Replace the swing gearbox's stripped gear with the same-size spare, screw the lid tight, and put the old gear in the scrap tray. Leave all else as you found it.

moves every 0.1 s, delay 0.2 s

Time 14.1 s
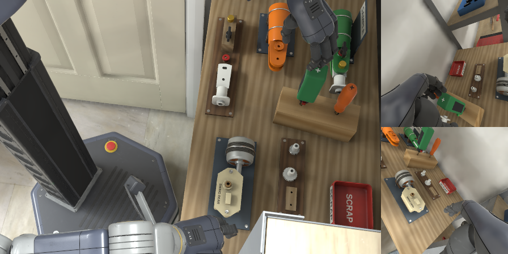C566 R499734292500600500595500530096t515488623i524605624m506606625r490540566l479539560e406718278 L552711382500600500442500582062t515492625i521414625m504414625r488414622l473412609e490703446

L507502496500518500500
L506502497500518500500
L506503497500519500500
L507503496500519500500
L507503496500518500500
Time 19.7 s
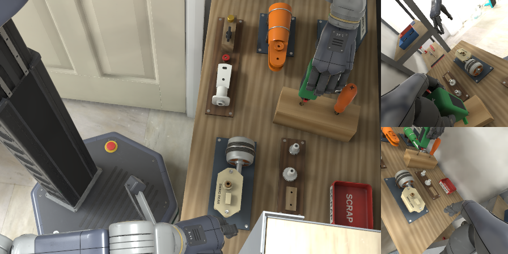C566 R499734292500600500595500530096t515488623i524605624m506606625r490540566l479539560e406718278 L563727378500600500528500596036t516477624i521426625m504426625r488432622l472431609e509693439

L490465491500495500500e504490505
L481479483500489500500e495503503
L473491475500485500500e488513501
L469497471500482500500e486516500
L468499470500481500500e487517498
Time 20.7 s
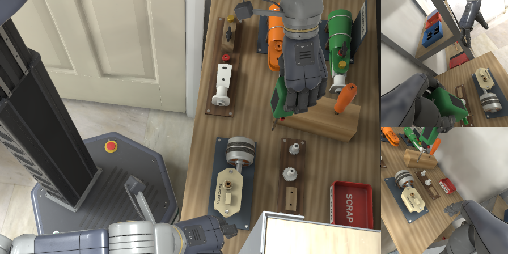C566 R499734292500600500595500530096t515488623i524605624m506606625r490540566l479539560e406718278 L541711356500600500481500598036t516477624i520426625m504426626r488432622l472431609e505698440

L468499470500481500500
L468499470500481500500
L472501474499483500500
L477506479499486500500
L484510487500491500500
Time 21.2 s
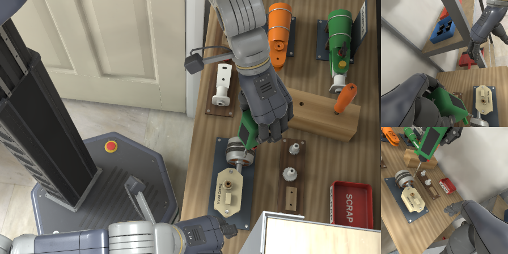C566 R499734292500600500595500530096t515488623i524605624m506606625r490540566l479539560e406718278 L524711340500600500449500586036t516477624i520426625m504426626r488432622l472431609e507702429

L492511495500496500500
L498509500
Lt500471490
hold
hold
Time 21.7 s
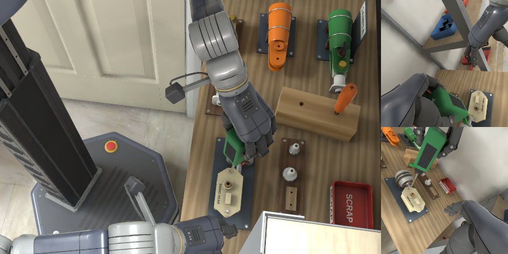C566 R499734292500600500595500530096t515488623i524605624m506606625r490540566l479539560e406718278 L519716335500600500439500579036t516477624i520426625m504426626r488432622l472431609e506706422

hold
hold
L499499501
hold
L499499501
L499499501
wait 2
L499499502t502471491
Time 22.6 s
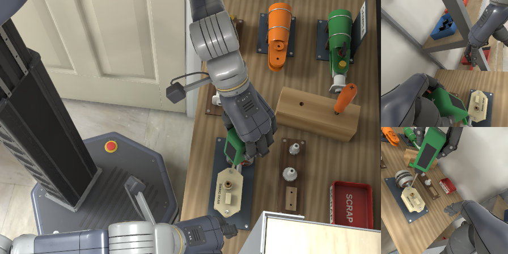C566 R499734292500600500595500530096t515488623i524605624m506606625r490540566l479539560e406718278 L519717335500600500439500580036t514477624i520427625m504426626r487432622l472431609e505706423

L499500503
L498502503
L498503503
L499504502e498500504
L499505501e498500504
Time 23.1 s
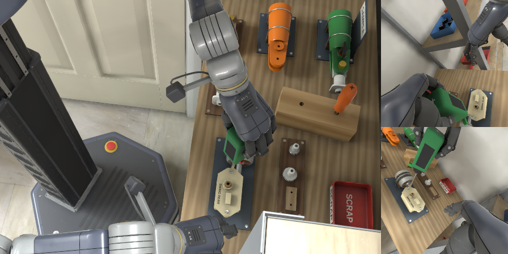C566 R499734292500600500595500530096t515488623i524605624m506606625r490540566l479539560e406718278 L519718336500600500439500580036t514478624i520427625m504426626r487432622l472431609e504707424

L499506501
L499506500
L499505500
L499507501
hold
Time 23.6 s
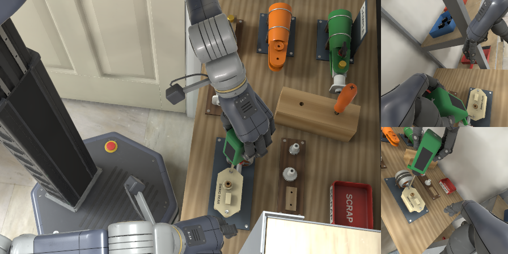C566 R499734292500600500595500530096t515488623i524605624m506606625r490540566l479539560e406718278 L519720336500600499439501580036t514477624i521427625m504426626r487432622l472431609e502708426

Lt504471491m501512496
hold
hold
hold
hold
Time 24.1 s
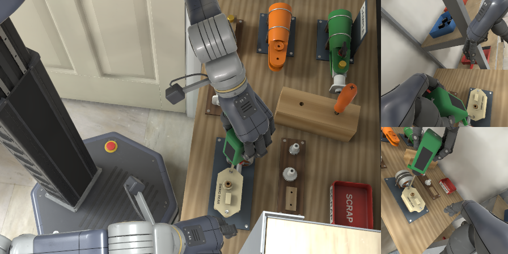C566 R499734292500600500595500530096t515488623i524605624m506606625r490540566l479539560e406718278 L519720336500600499439501580036t515478624i521427625m504426625r487432622l472431609e502708426

hold
Lt503470490i500518496m500510498
hold
hold
L499507501
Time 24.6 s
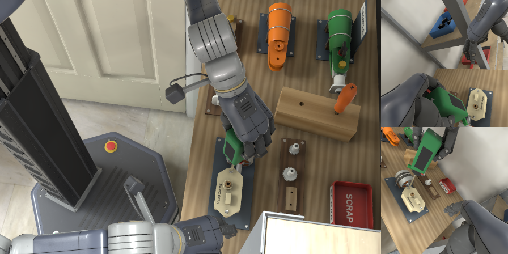C566 R499734292500600500595500530096t515488623i524605624m506606625r490540566l479539560e406718278 L519720336500600499439501580036t515477624i521427625m504426625r487433622l472431609e502708426

L499507501
hold
hold
L499507501
L499506501
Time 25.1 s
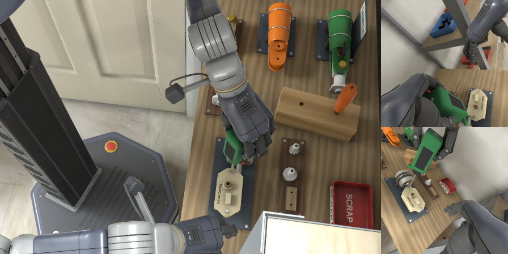C566 R499734292500600500595500530096t515488623i524605624m506606625r490540566l479539560e406718278 L519720336501600499439501580036t515477624i521427625m504426625r487433622l472431609e502708426

hold
hold
L499506501
hold
hold
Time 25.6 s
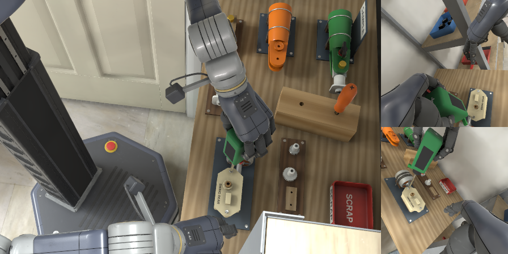C566 R499734292500600500595500530096t515488623i524605624m506606625r490540566l479539560e406718278 L519720336501600499439501580036t515477624i521427625m504426625r487433622l472431609e502708425

hold
hold
hold
hold
hold
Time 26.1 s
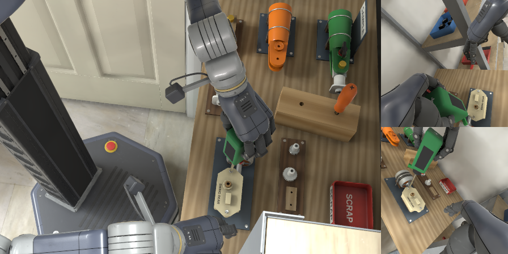C566 R499734292500600500595500530096t515488623i524605624m506606625r490540566l479539560e406718278 L519719336501600499439501580036t515477624i521427625m504426625r487433622l472431609e502708425

hold
L499506501
hold
hold
L499501501
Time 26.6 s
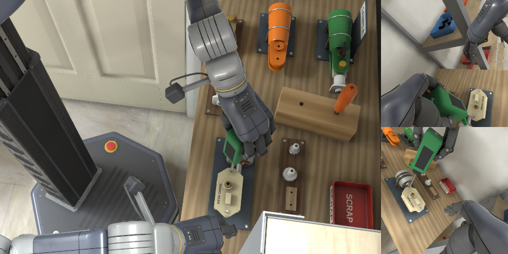C566 R499734292500600500595500530096t515488623i524605624m506606625r490540566l479539560e406718278 L519719336500600499439501580036t515477624i521426625m504426626r487433622l472431609e502708425

L499495500
L499488497
L498482492
R498499501 L494483478
L493489464
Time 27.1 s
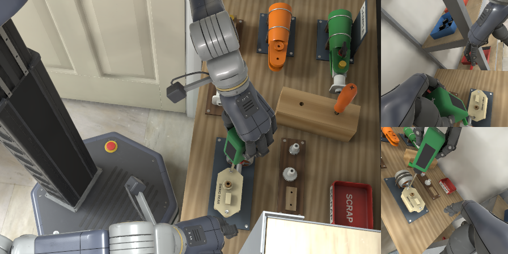C566 R499734292500600500595500530096t515488623i524605624m506606625r490540566l479539560e406718278 L519716335500600500439500579036t515477624i521426626m504425626r487433622l472431609e505707423

L492494454501500499500e526484455
L492499453e520485456
L494506469e507494474
L497512488e497503494
L499508499e496504502
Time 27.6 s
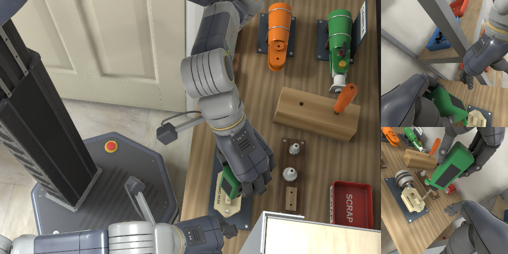C566 R499734291500600500595500530096t515488623i524605624m506606625r490540566l479539560e406718278 L516713314500600502440499580036t515477624i521426626m504425626r488433622l472431609e517699403

Le498502502
L499499502
hold
hold
L500500500
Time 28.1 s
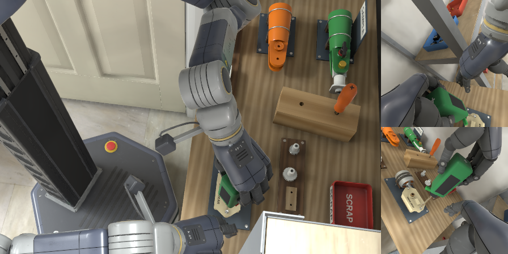C566 R499734292500600500595500530096t515488623i524605624m506606625r490540566l479539560e406718278 L515716313500600501439499580036t515477624i521426626m504425626r488433622l472431609e516700401

L500500500
L499502500
L499503500
L499505500
L499506501
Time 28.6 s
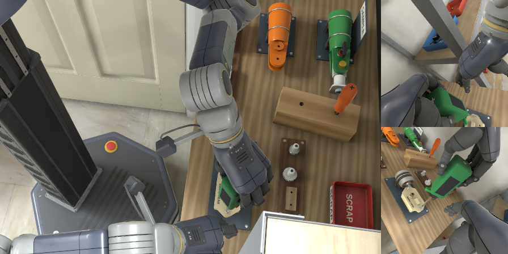C566 R499734292500600500595500530096t515488623i524605624m506606625r490540566l479539560e406718278 L516718312500600501439499580036t515477624i521426626m504425626r488433622l472431609e516701402

L499506501
L499506501
L499505501
L499506501
hold
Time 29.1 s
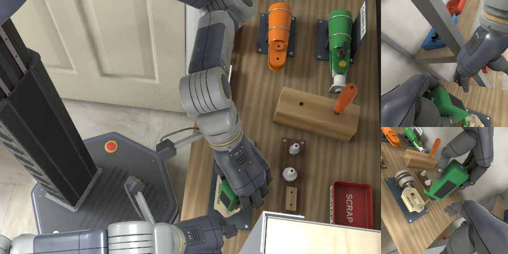C566 R499734292500600500595500530096t515488623i524605624m506606625r490540566l479539560e406717278 L516720312501600500439500580036t515477624i521426626m504425626r488433622l472431609e514702403

hold
hold
hold
hold
hold
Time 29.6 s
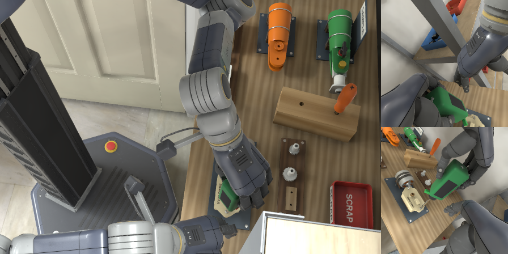C566 R499734292500600500595500530096t515488623i524605624m506606625r490540566l479539560e406717278 L516720312501600500439500580036t514477624i521426626m504425626r488433622l472431609e514702403

hold
hold
hold
hold
hold
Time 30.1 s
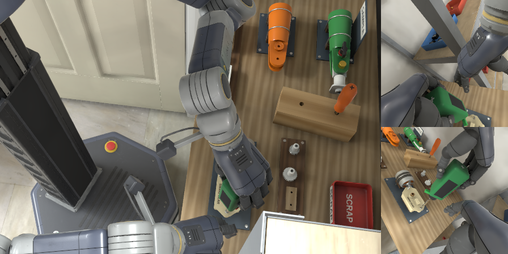C566 R499734292500600500595500530096t515488623i524605624m506606625r490540566l479539560e406717278 L516720312501600500439501580036t514477624i521426626m504425626r488433622l472431609e514702403

hold
hold
hold
hold
L499507502t504471491m500512496
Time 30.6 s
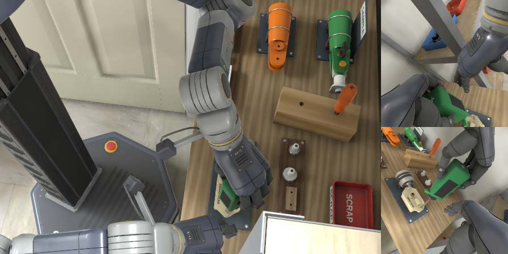C566 R499734292500600500595500530096t515488623i524605624m506606625r490540566l479539560e406717278 L516720312501600500439501580036t514477624i521426626m504425626r488433622l472431609e514702403

hold
hold
L498507501
hold
hold
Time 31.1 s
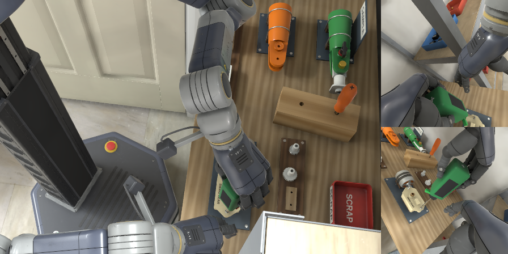C566 R499734292500600500595500530096t515488623i524605624m506606625r490540566l479539560e406717278 L516720312501600500439500580036t515477624i521426626m504425625r488433622l472431609e515702403

hold
hold
hold
hold
hold
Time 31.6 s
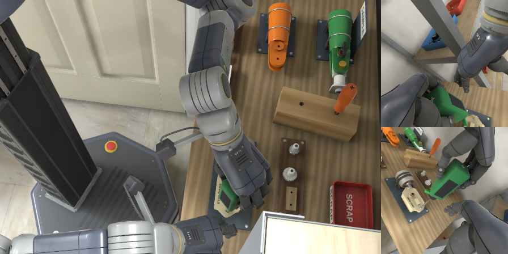C566 R499734292500600500595500530096t515488623i524605624m506606625r490540566l479539560e406717278 L516720312501600500439500580036t515477624i521426626m504425625r488433622l472431609e515702402

hold
hold
hold
hold
Rt500505501i500492501m500495500 L499504502
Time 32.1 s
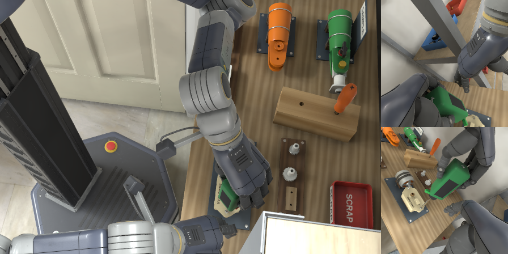C566 R499734292500600500595500530096t515488623i524605624m506606625r490540566l479539560e406717278 L516720312501600500439500580036t515477624i521426626m504425625r488433622l472431609e515702402

Rt500512501i500485501m500488500 L499500502
Ri500486501m500488500 L499494501
Rt500513500i500489500m500488500 L499486501e508492496
Rt500513500i500489500m500488500 L501480505500501499500e510490499
Rt500514500i500489500m500488500 L505479511500504499500e508491506
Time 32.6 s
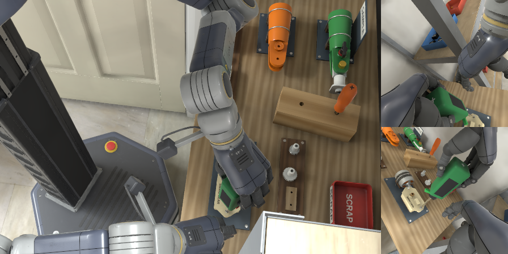C566 R499734292500600500595500530079t515499624i524591626m506595625r490540566l479539560e406718278 L516718312500600501439499580036t515477624i521426626m504426625r488433622l472431609e515702402

Rt500514500i500489500m500488500 L514485523499509500500e502497525
R500500503t500512500i500488500m501488500 L524491535499513500500e495501542
R505504510500504500500t500510500i500488500m501488500 L529495543500516500500e489502549
R511508519500508500500t500509500i500494500m500489500 L531497546500518500500e486500547
R518514530500513500500t500502500i500496500m500495500 L532498546500518500500t502471491r500499500e485499542
